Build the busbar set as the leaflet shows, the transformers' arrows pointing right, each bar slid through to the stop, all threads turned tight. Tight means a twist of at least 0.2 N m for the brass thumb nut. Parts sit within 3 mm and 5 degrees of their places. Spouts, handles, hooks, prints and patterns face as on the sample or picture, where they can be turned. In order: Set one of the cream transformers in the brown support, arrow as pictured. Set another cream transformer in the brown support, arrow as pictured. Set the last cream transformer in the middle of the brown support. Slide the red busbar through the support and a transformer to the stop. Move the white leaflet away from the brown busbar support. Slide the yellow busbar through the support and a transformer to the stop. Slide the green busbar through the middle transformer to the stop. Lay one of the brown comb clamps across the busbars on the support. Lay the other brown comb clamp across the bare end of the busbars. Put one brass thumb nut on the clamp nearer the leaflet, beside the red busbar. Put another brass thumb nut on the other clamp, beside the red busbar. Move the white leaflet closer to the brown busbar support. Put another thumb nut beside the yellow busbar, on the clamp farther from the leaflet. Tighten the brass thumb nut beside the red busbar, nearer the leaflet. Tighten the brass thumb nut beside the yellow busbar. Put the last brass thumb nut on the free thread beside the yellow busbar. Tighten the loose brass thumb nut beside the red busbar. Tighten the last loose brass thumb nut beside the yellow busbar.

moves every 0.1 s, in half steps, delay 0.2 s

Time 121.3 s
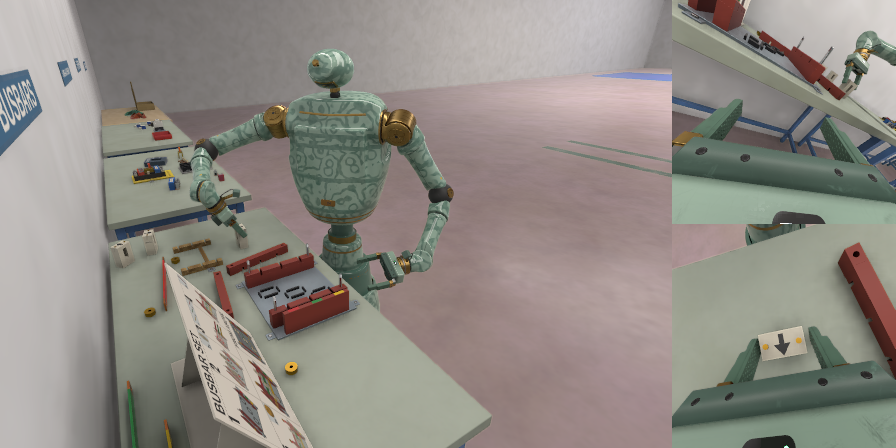C526 R407659562544586526549501413052e368593616 L518680518403507476475468591110e598633583

R500500500500500500490
R500500500500500500490
hold
hold
hold
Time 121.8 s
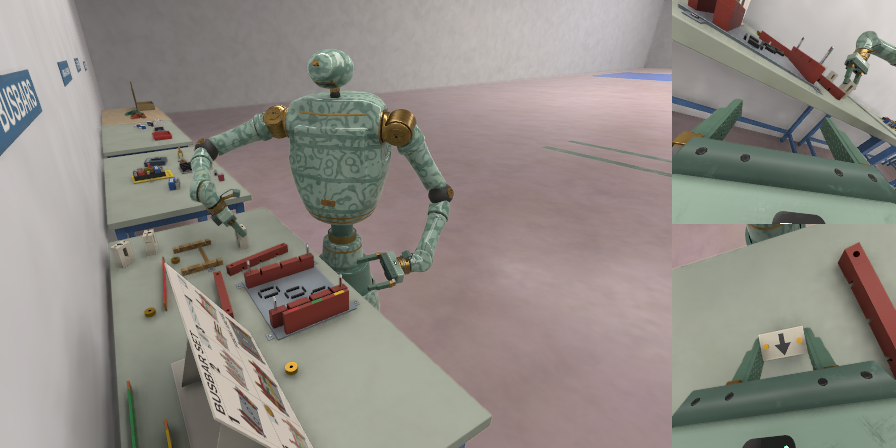C526 R407659562545586526549500413052e368593617 L518680518403507476475468591110e598633583

hold
R500490500
R503480497
R513468486500508500500
R526462474500516500500
R544462455500524500500
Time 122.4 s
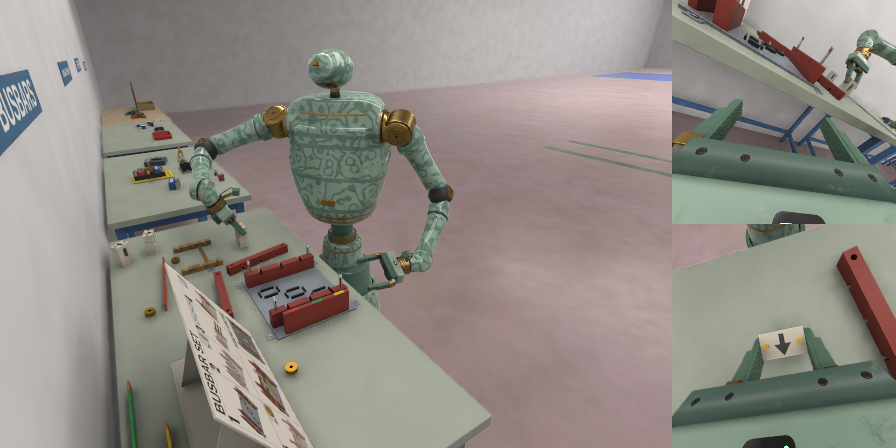C526 R408656562545586525549500413052e368592616 L518680518403507476475468591110e598633583

R561468440500532500500
R569474432500536500500
R570478430499536498500
R570480430499536498500
